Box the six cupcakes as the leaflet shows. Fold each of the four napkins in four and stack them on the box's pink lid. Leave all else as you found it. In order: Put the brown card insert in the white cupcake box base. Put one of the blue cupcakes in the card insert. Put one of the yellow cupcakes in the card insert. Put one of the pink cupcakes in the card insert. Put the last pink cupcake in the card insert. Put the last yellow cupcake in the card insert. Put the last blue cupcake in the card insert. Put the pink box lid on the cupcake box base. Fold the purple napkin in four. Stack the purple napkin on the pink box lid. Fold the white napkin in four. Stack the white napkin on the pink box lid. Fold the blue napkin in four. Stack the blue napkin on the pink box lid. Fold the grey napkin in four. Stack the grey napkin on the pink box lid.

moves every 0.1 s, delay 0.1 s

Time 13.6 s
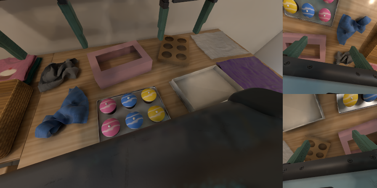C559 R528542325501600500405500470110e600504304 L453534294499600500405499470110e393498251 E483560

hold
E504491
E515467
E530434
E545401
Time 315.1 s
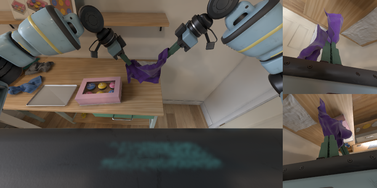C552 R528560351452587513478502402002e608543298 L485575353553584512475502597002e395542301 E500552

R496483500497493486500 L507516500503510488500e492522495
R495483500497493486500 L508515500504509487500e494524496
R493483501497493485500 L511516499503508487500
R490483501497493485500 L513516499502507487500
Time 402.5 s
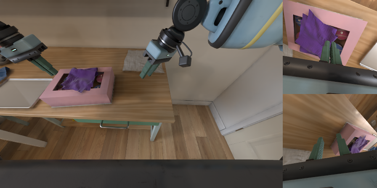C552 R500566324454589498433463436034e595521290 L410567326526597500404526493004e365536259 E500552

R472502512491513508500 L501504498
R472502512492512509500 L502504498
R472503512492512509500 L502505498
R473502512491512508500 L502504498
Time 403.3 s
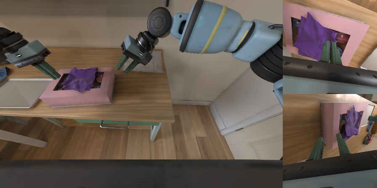C552 R475568334433574497429434477034e579529297 L411571324526597500404526493004e364537258 E500552

R471504511492511508500e480508505 L502505498
R469504509494509507500e479509504 L502504499
R467507507495507505500e472511505 L502505498
R465508507496504503500e468511503 L502506498
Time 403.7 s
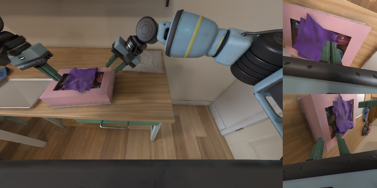C552 R462571339426567500433426494034e569534299 L412573323526597499404526493004e363538257 E500552

R467507505497503503500e469508502 L501505498
R472507503497503502500 L501504498
R481505503 L501502499
R489503502499501501500 L501502500
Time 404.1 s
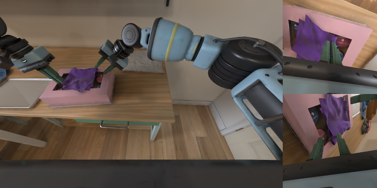C552 R450573340424565500435424500034e557536299 L413575322526597500404526493004e363538257 E500552

L501501500
R499500500
hold
R500500500
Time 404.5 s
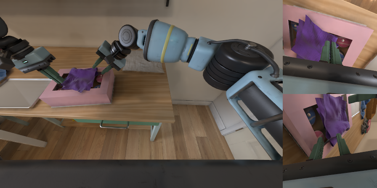C552 R448574340423564500436423500034e556537299 L413575322526597499404526493004e363538257 E500552

hold
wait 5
R500500498 L500499498 B502500500
R501500496 L501499496 B504500500
R501500495 L501500495 B505501500
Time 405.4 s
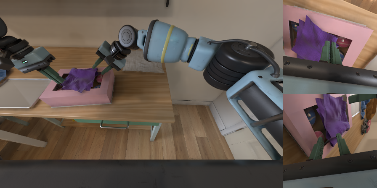C552 R449574340423564500436423500034e556537299 L413575322526597500404526493004e363538256 E500552

R501500494 L501501494 B507501500
R500500492 L500500492 B508501500
R501500490 L501500491 B510501500
R502500489 L501500489 B511501500
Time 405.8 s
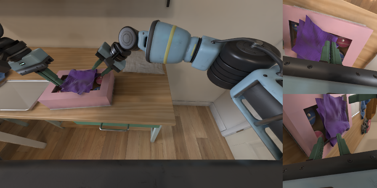C552 R449573336423564500436423500034e559536299 L413575318526597500404526493004e361539254 E500552

R501500488 L501501488 B513502500
R501501486 L502501487 B514502500
R501500486e508492499 L502500486 B514502500
R502500486e507491499 L502500485 B515502500
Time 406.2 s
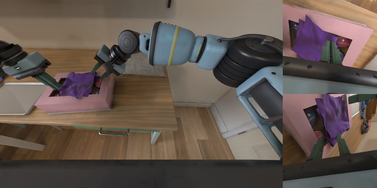C552 R450574330423564500436423500034e562533299 L414575312526597499404526493004e360539249 E500552

R502500484e507492499 L502499484 B515502500
R502501484e506491499 L501500485 B516501500
R502500484 L501500485 B516502500
R502499484 L502500485 B516502500
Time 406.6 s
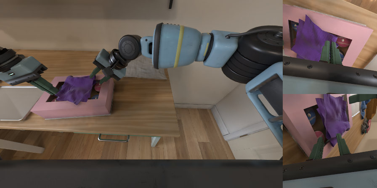C552 R450574324423564500436423500034e565530299 L415575306526596500404526493004e357539244 E500552

R501501484 L502501484 B516502500
R502500485 L502500484 B515502500
R502499486 L501500486 B514502500
R502500486 L501500487 B513501500
